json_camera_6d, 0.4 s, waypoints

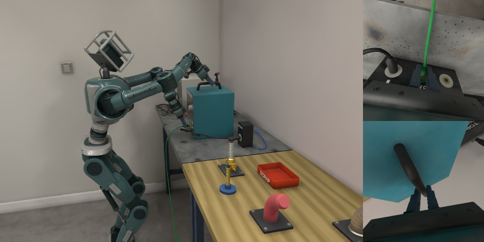R 181 -230 1663, 67 57 48, -12 -56 82, 16. L 22 25 1721, 43 83 34, -15 -31 94, 13. Base. Camera 1487, -3 -95 -30
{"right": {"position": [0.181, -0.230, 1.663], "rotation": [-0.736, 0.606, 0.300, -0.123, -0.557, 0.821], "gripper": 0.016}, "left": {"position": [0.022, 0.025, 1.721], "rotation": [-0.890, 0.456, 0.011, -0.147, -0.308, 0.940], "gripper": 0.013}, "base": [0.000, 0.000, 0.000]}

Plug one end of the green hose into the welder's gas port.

{"right": {"position": [0.181, -0.229, 1.664], "rotation": [-0.736, 0.607, 0.301, -0.126, -0.559, 0.819], "gripper": 0.000}, "left": {"position": [0.031, 0.024, 1.722], "rotation": [-0.886, 0.464, 0.013, -0.147, -0.306, 0.941], "gripper": 0.000}, "base": [0.000, 0.000, 0.000]}
